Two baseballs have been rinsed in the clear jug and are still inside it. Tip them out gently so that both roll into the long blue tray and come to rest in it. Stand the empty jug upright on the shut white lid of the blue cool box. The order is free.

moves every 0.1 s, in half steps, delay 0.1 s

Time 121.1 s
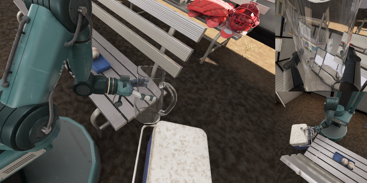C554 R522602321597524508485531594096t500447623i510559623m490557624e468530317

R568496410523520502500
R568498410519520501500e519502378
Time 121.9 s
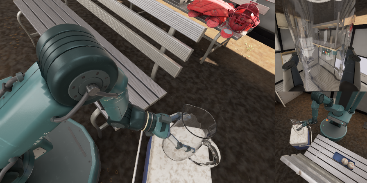C554 R552607282596525485514506599096t500446623i510558624m490556624e483537283

R546556441510514497500
R530564460506510498500
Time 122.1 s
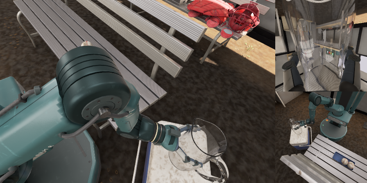C554 R557613275595525480520502598096t500446623i510558624m490556624e488544279

R515554481
R505536495
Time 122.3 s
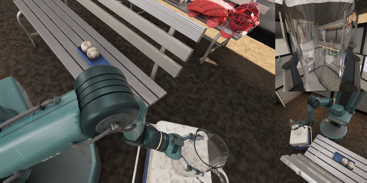C554 R560620272594525478522500597096t500446623i510558624m490556624e491550278

R499516502
hold
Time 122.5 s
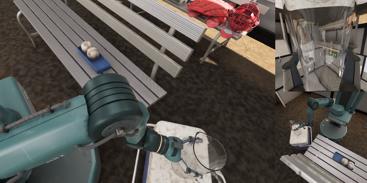C554 R560622272594525479522501598096t500446623i510558624m490556624e492552279

hold
hold
